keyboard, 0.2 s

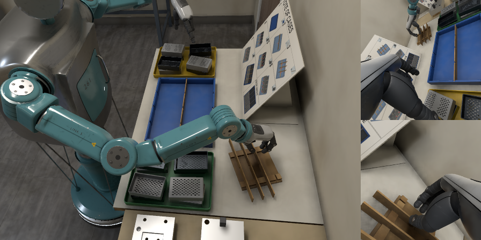R 180 767 510, 8 100 1, 98 -8 19, 16, tips 15 31 124, 21 62 126, 4 62 125. L -36 636 968, 0 100 0, -56 0 83, 72, tips 15 12 123, 16 -105 124, 6 -44 74. Base. Camera 826, -6 76 64, 100 8 0

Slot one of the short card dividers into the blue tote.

R> f5 x1 L> x1
